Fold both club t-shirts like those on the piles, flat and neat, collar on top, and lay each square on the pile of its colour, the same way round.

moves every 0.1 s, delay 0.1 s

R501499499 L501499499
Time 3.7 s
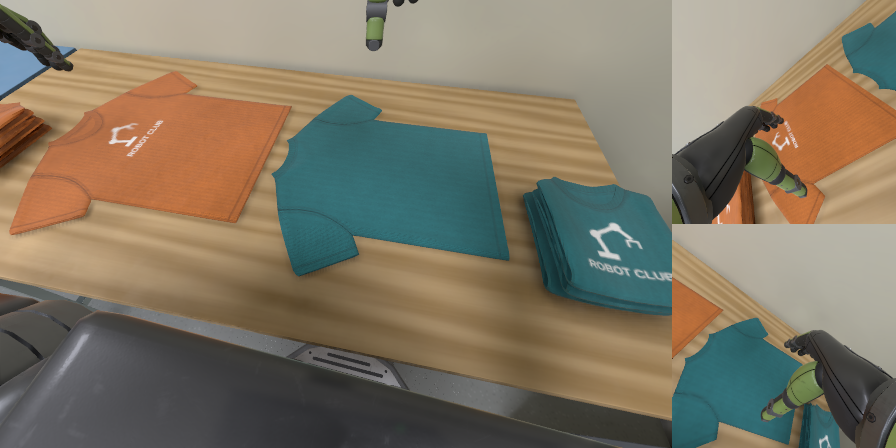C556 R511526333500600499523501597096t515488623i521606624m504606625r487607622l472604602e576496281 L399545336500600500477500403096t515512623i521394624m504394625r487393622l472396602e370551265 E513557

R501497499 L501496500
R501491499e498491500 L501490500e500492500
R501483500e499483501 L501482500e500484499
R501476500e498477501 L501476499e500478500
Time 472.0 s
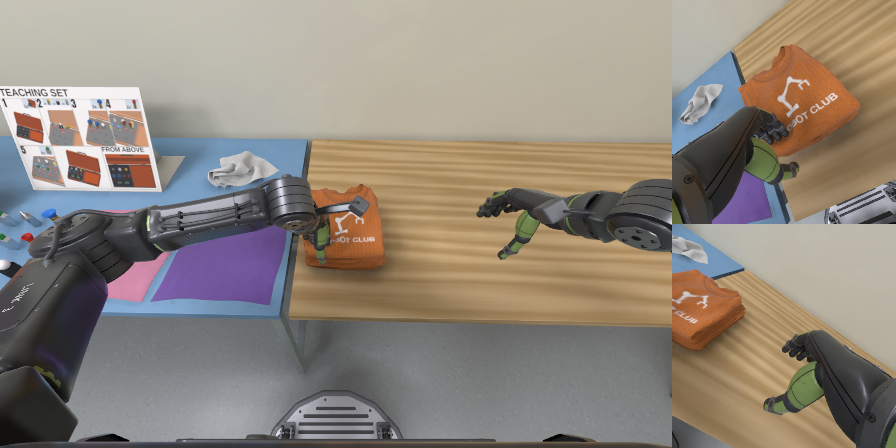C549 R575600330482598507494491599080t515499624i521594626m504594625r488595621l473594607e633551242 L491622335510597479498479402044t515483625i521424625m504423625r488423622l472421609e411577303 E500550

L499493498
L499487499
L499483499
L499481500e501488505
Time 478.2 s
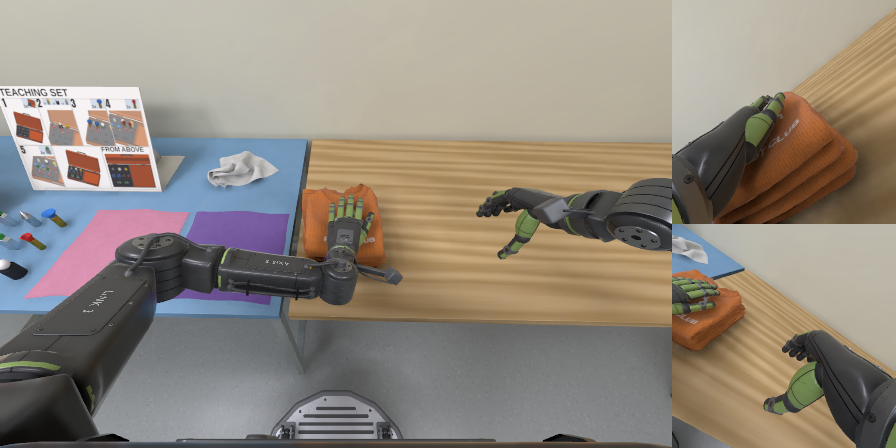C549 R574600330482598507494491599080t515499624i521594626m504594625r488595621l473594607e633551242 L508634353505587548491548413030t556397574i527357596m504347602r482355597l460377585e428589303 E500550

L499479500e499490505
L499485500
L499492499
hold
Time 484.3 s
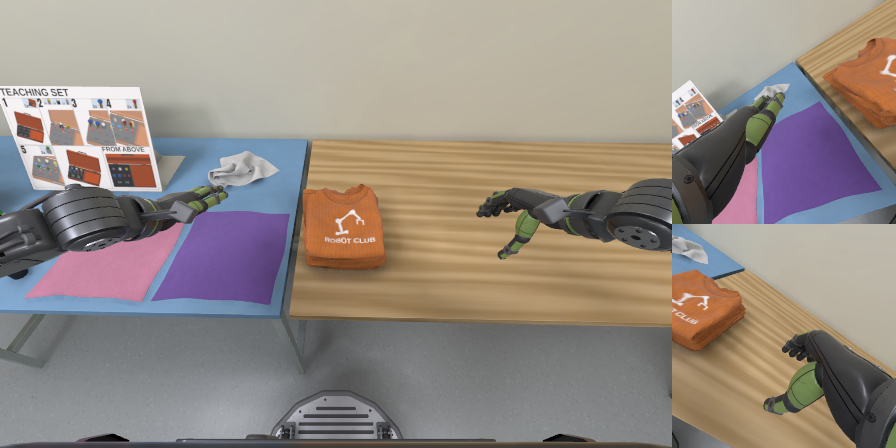C549 R575600330482598507494491599080t515499624i521594626m504594625r488595621l473594607e634551242 L433605334514599509502509400029t556396574i526357597m504347602r482355598l460377585e368555256 E500550

hold
hold
hold
hold
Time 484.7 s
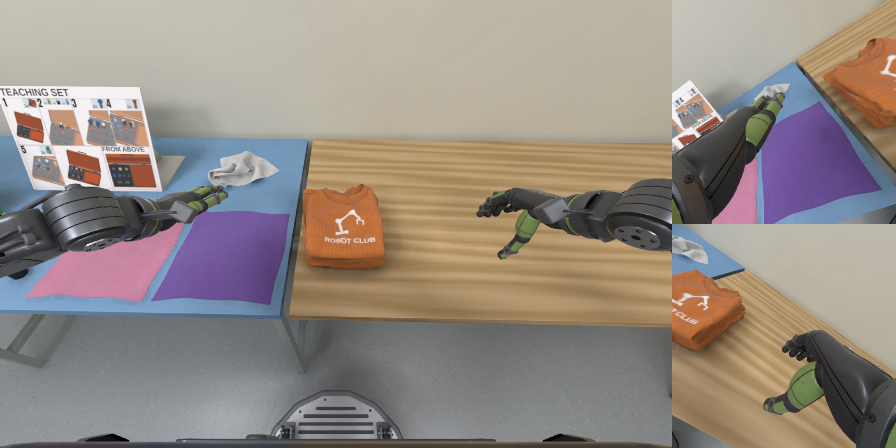C549 R575600330482598507494491599080t515499624i521594626m504594625r488595621l473594607e634551242 L433605334514599509502509400029t556396574i526357597m504347602r482355598l460377585e368555256 E500550

done
